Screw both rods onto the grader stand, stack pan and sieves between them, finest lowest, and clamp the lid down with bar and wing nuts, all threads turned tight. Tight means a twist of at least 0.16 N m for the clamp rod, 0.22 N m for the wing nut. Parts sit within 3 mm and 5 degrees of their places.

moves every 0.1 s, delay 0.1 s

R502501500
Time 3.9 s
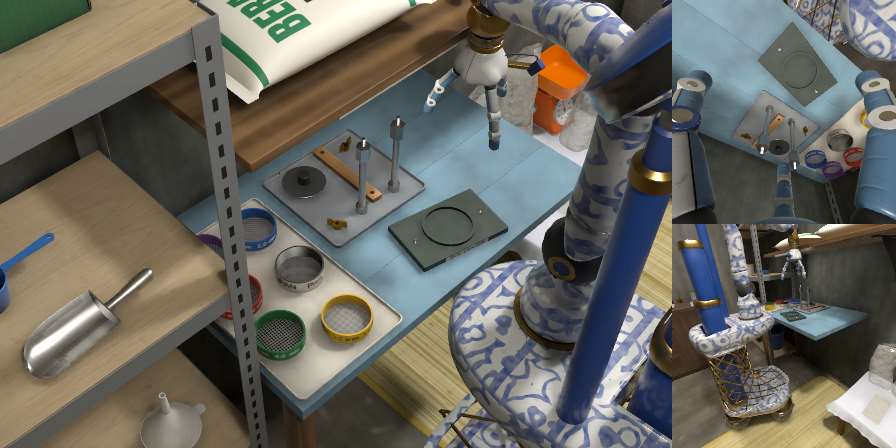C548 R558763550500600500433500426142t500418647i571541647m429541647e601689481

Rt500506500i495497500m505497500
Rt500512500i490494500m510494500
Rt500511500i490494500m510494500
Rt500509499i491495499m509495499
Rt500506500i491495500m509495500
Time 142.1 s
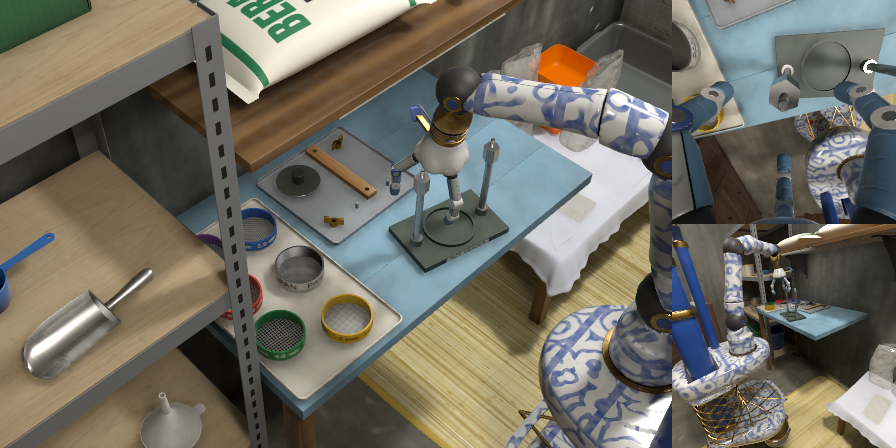C548 R539786521491599509599509496108t500438647i553531647m447531647e624724487

R509501490
R510500489
R512500488
R516501487
R519500487501500500500
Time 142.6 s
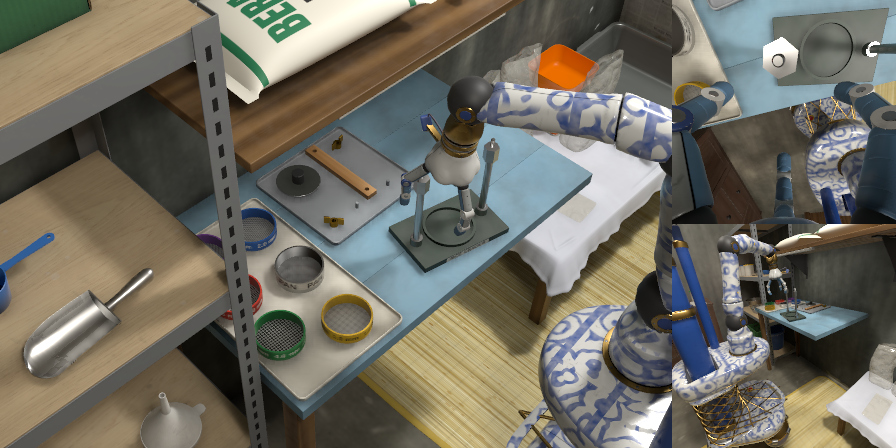C548 R544787515491599509599510496108t500438647i553531647m447531647e631723484

R522500485
R524501484
R523501485500500501500
R519500489
R513500493
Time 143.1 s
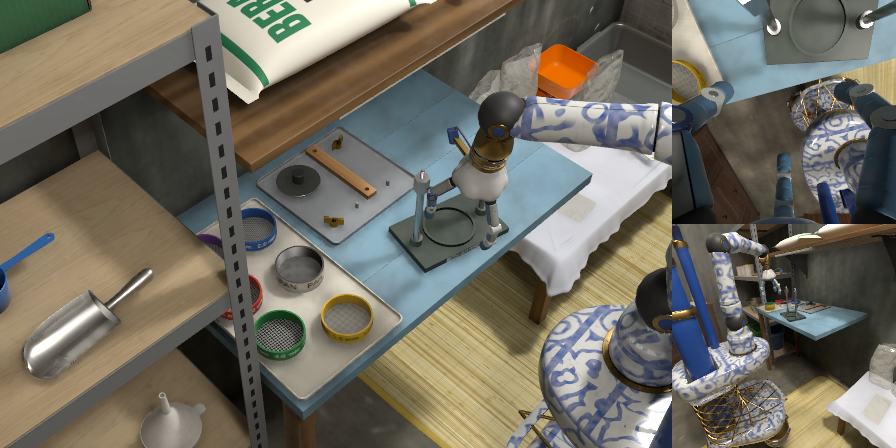C548 R555786508489599510599511496108t500438647i553531647m447531647e643722479

R507501497
hold
R502500500
hold
B501502500
B503508500
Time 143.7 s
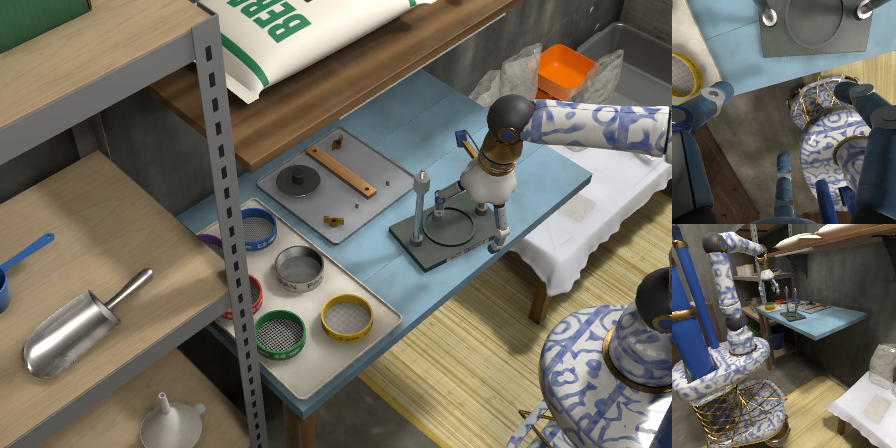C548 R556786507490599510599511496108t500438647i553531647m447531647e644722479

B506517500
B510528500
B514537500
B518546499
B521553499
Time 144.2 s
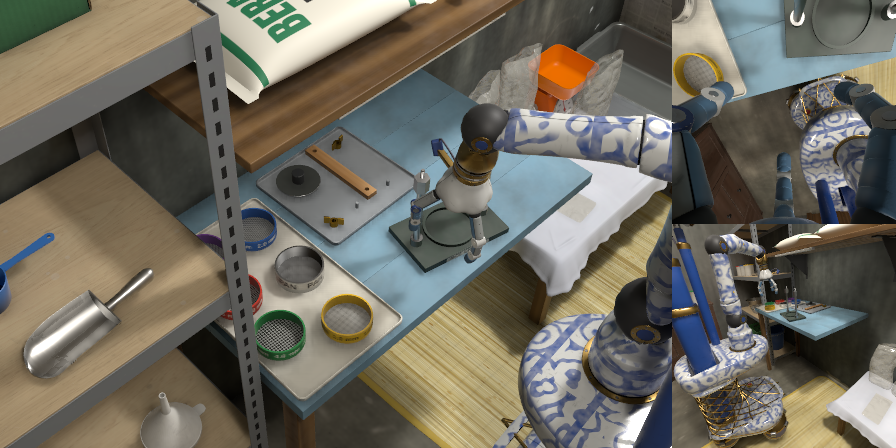C548 R541786499490599510599511496108t500438647i553531647m447531647e629722471

B523559499
B523562500
B524565500
B523565500
B525563499
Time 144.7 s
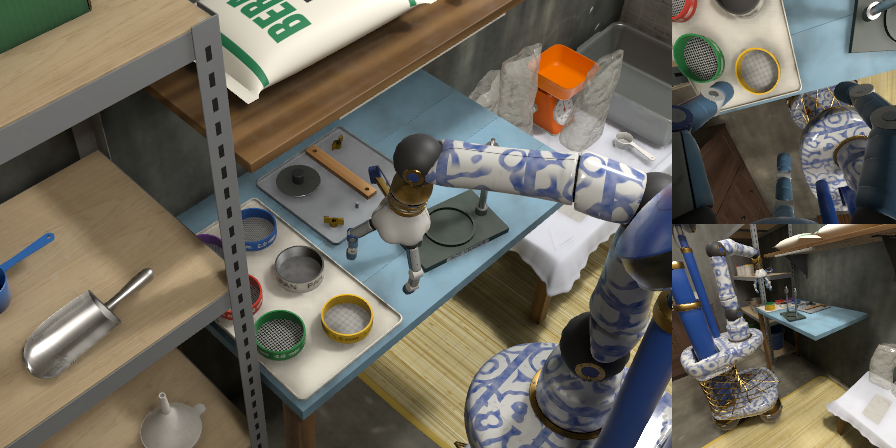C548 R515785483489599511599511496108t500438647i553531647m446531647e604722459

B523558499
B520553499
B518546499
B515538500
B511527499
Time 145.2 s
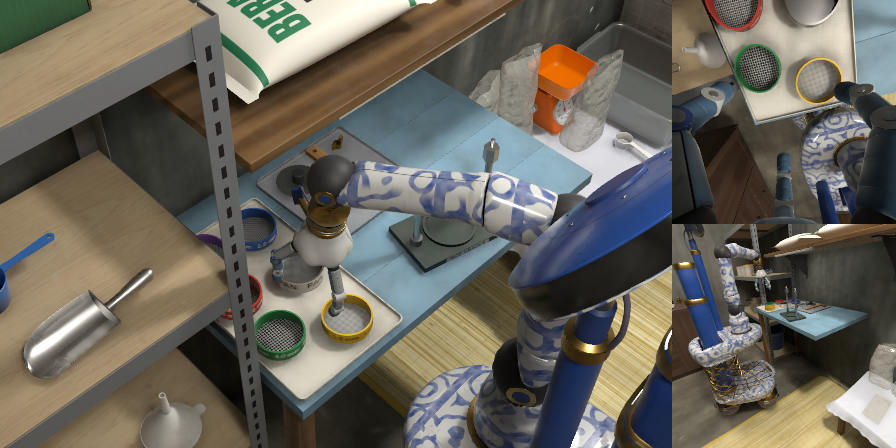C548 R486787475490599509599511495108t500438647i553531647m446531647e570722444

B506518500
hold
hold
hold
hold
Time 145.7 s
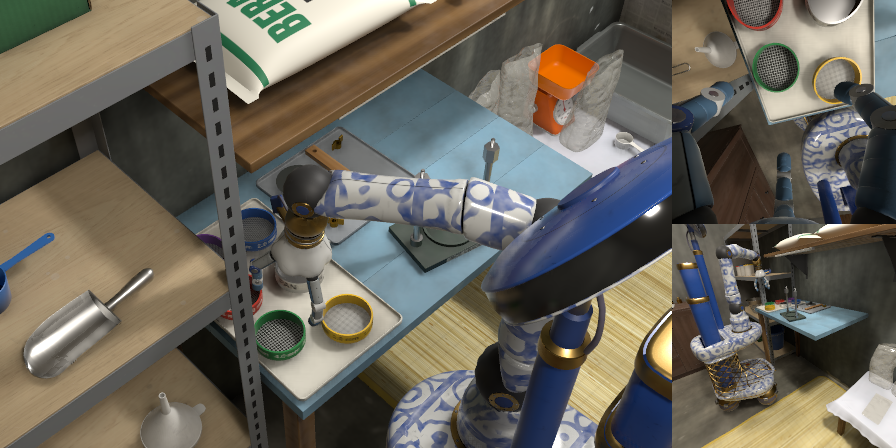C548 R481787470490599510599511496108t500438647i553531647m446531647e566722442

hold
R500501501500498500500
R500506505501487498500
R500511510502474497500
R501517516503461495500
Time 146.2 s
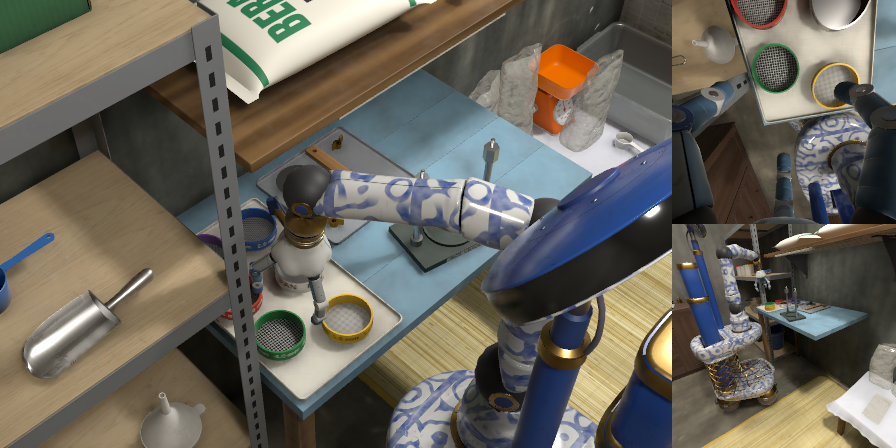C548 R481789472490599509599508515108t500438647i553531647m446531647e565722443

R502521520504452494500
R501523522504447494500
R501522523503445494500
R500519524503445494500
R500517525503445495500
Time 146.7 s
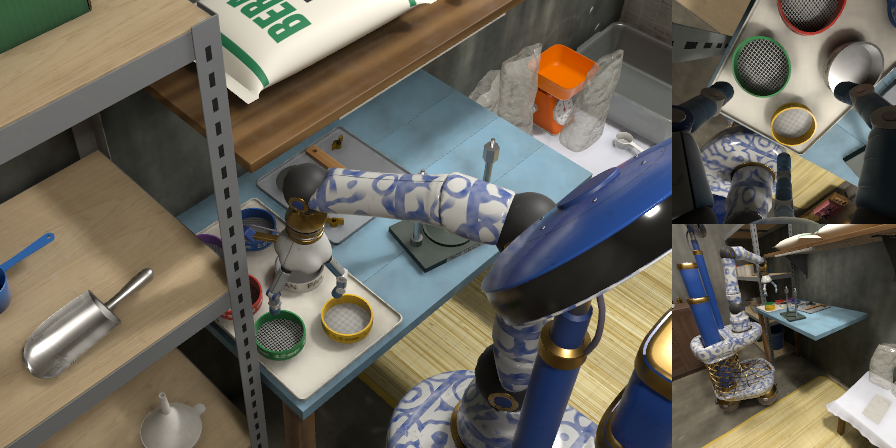C548 R482800483493600507546497589108t500438647i553531647m446531647e559723446

R500515525502446495500
R499515526502445495500
R498514527502445496500
R498513527501445496500
R497513528501445496500
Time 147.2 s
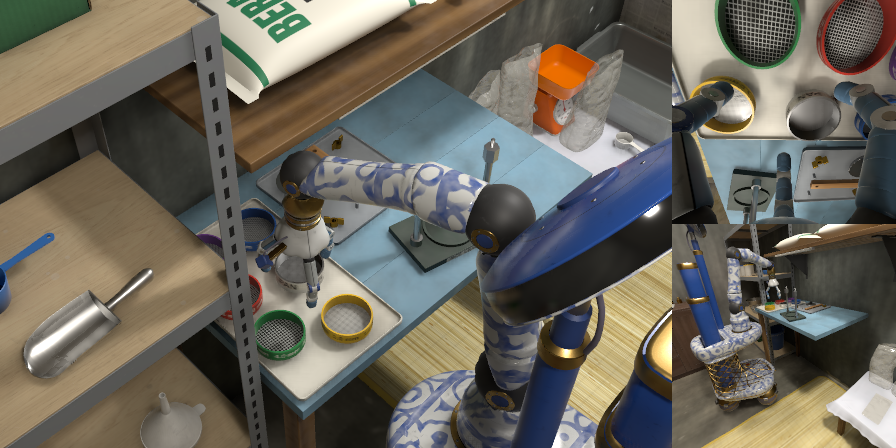C548 R481808497496600503451495587108t500438647i553531647m446531647e550725452

R496514528501445496500
R497514528500445497500
R497514527500448497500
R498512523500457498500
R498509516500469499500
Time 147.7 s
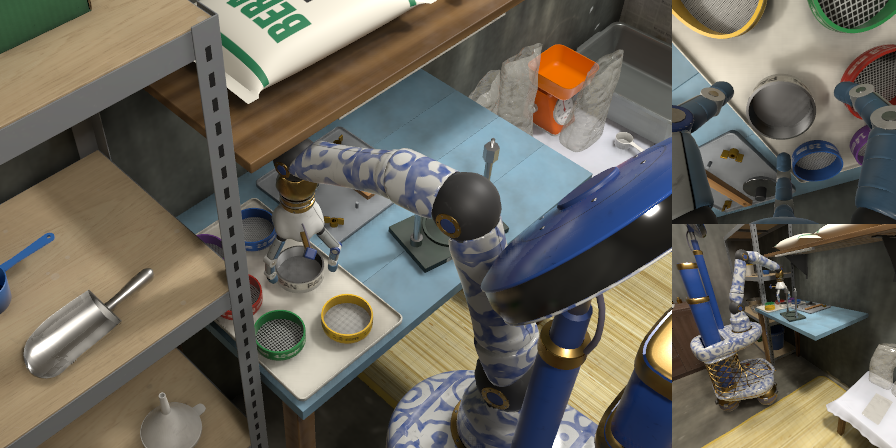C548 R479815511500600500401500513108t500438647i553531647m446531647e541729462

R499504508500483500500
R500501503500494500500
hold
hold
hold
hold
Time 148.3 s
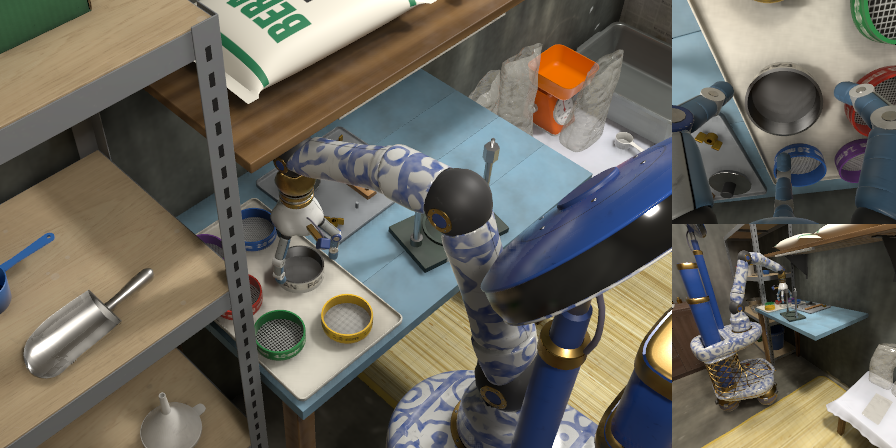C548 R479816513500600500400500497108t500438647i553531647m446531647e540729463

R499499500
R498499499
R498500499
R499500500
hold
hold
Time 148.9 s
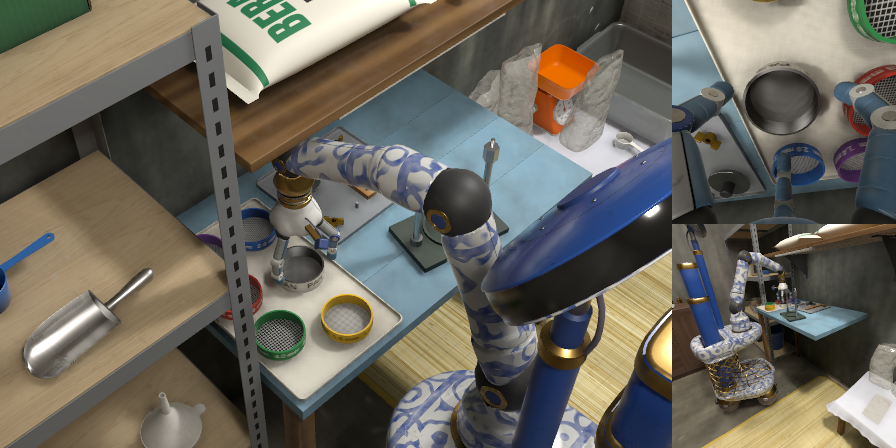C548 R479816513500600500400500498108t500438647i553531647m446531647e539730464

R501505500
R502511500
R502515501
R502516501
R501514500
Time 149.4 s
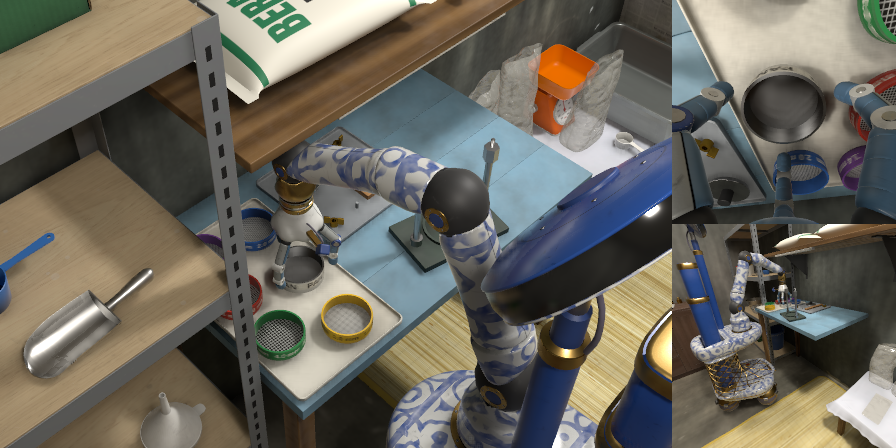C548 R479822513500600500400500498108t500438647i553531647m446531647e538730465

R501510500
R500505500
hold
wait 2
Rt500507500i496497500m504498500
Rt500513500i491495500m509495500
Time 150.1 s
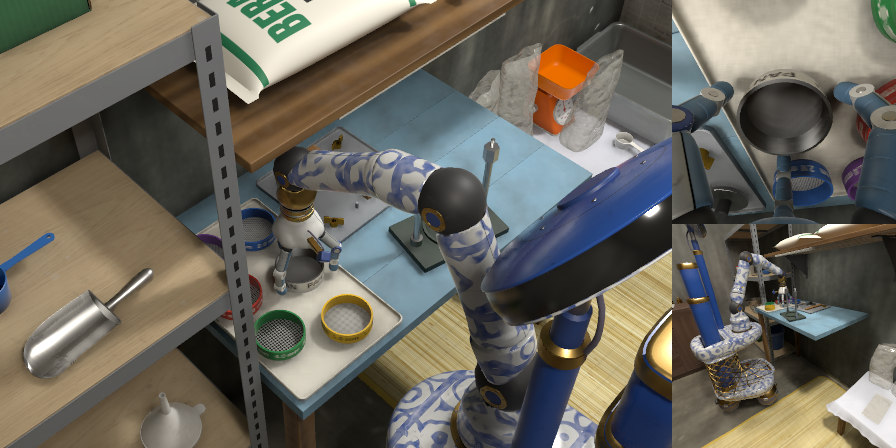C548 R479825513500600500400500498107t500438647i553531647m446531647e538731465

Ri491494500m510494500
Ri490494500m510494500
Rt500491500i501500500m504498500
Rt500496500i496497500m504498500
Rt500506500i485492498m515492498
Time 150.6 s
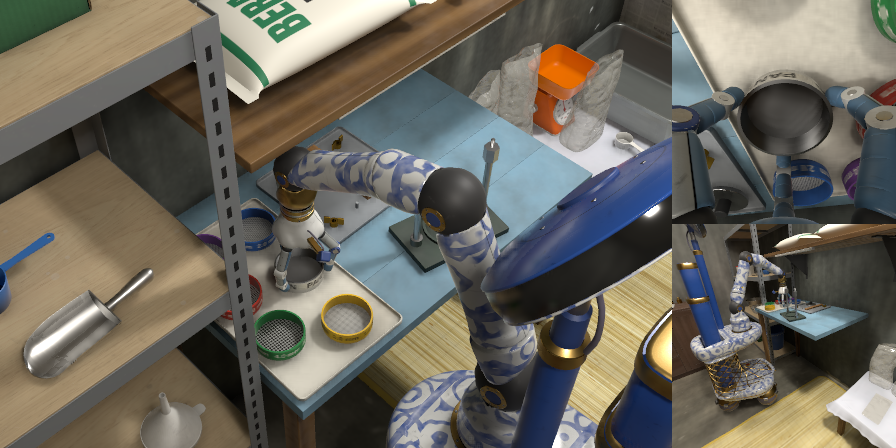C548 R479825513500600500400500498090t500445647i546526647m456525647e538731465

Rt500518498i475486495m524487495
Rt500519498i474486494m525486494
hold
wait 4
R500497500
R500492500
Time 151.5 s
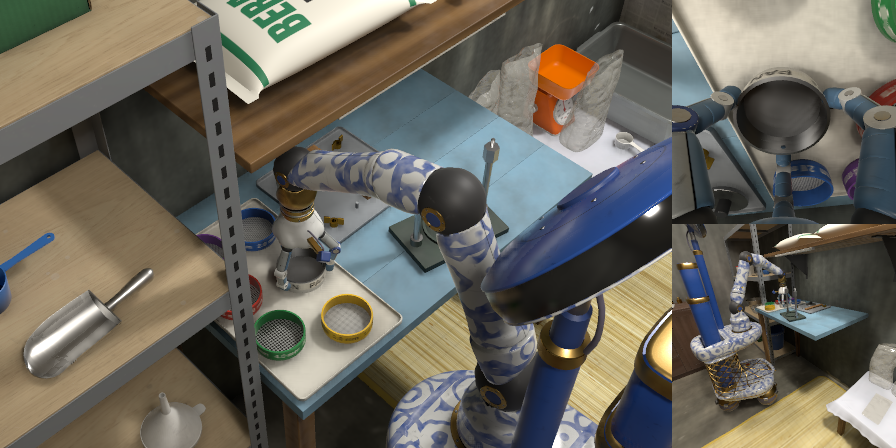C548 R479824513500600500400500498084t500446647i543525647m458523647e538730465

R500485500
R500479500
R500479500
R500483500500499499500
R500490500
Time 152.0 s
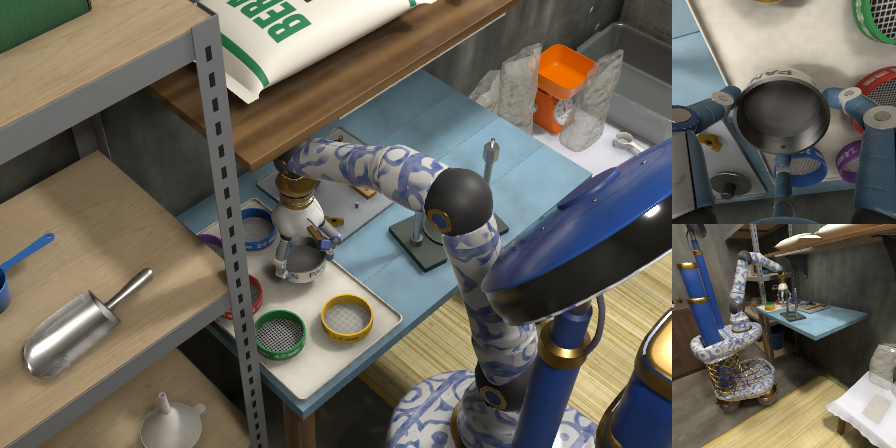C548 R479815513500600500400500497084t500446647i543525647m458523647e540729463

R500496499500500500500
Ri476485494m524487494
R500500500
hold
hold
R516500499500499500500
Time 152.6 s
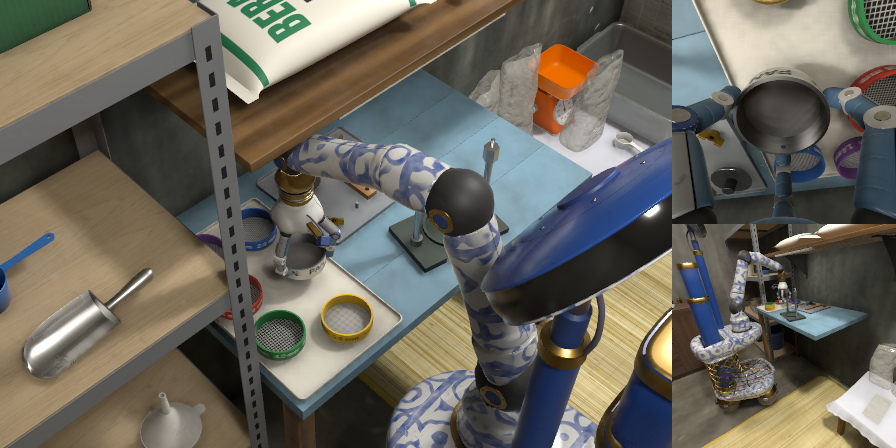C548 R479815513500600500400500497084t500446647i543524647m459523647e540729463

R533501498500498500500
R550501497499497500500
R559503496499496499500
R565503495499496499500
R567503495499496499500
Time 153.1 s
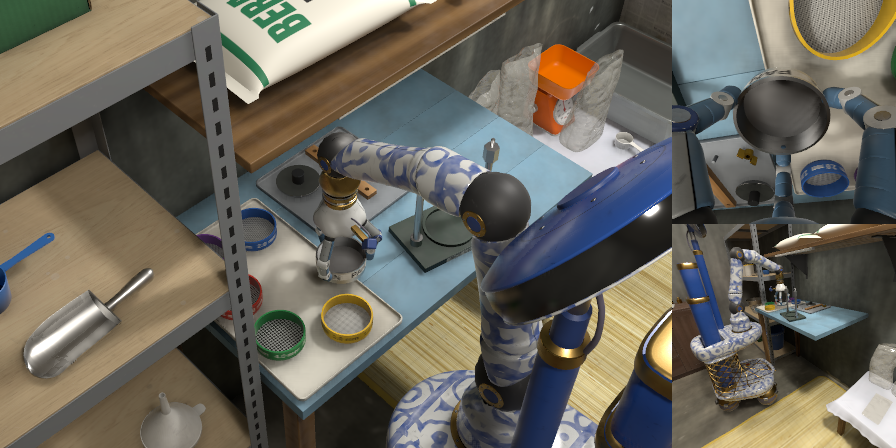C548 R505816511500600499400500492084t500446647i543524647m459523647e555724454

R567502494499497498500
R566502494500497498500
R566501494500497499500
R565500496
R560499505499501498500
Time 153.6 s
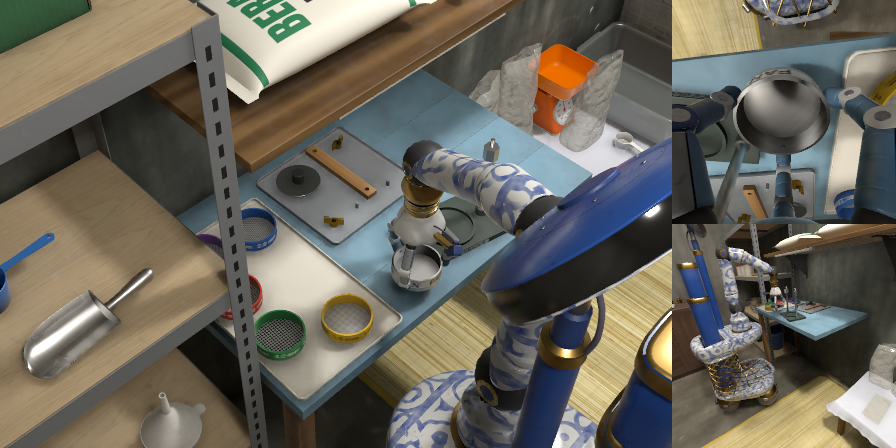C548 R539817508499600499401499486084t500446647i543524647m459523647e570723440

R554498516500504498500
R544498529500506498500
R534497538501507499500
R517498540501506499500
R501500537501504499500
